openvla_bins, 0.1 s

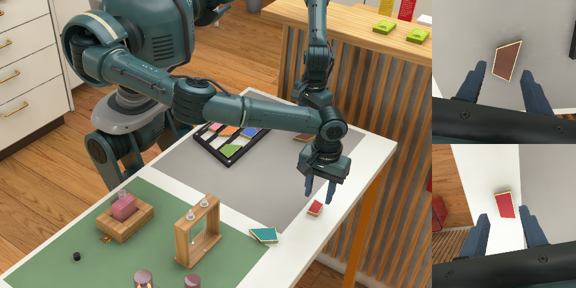R 248 122 1241, -1 80 60, -86 -31 40, 41. L 266 -59 1474, 0 79 61, -58 -49 65, 48. Base. Camera 911, 0 -79 -61

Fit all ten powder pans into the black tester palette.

127 133 132 128 128 128 95 128 128 128 128 128 128 112 128 128 128
